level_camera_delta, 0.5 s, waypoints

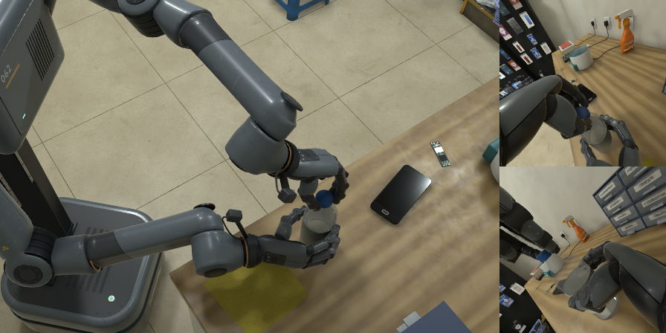R 142 1031 533, 63 20 75, 77 0 -64, 57, tips 16 9 124, 27 82 125, 6 83 124, -16 83 121. L 144 942 533, 18 97 -18, -86 7 -50, 22, tips 17 -31 123, 25 -67 124, 6 -72 124, -13 -42 57. Camera 1121, 1 84 54, 100 -1 0

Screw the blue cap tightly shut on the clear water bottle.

R500501500500500500485t505541490i501478497m500487498r497495500 L500500500500500500504t500503500i500497500m500499500r500501500
